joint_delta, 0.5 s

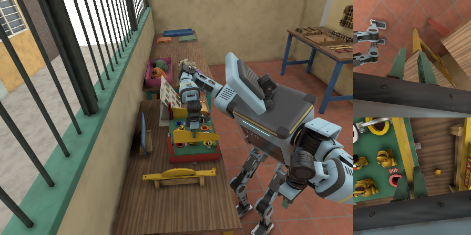R joints -8 120 47 135 -70 78 -82, 360 -275 222, 1 -1 -100, 57 82 0, 8. L joints 129 67 -72 119 -72 112 -34, 400 331 301, 0 0 -100, 100 0 0, 22. Torso joints 380. Base. Camera 965 500 1065, -44 -69 -58, -81 58 -8

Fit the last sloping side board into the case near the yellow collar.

R476496480486467483485492
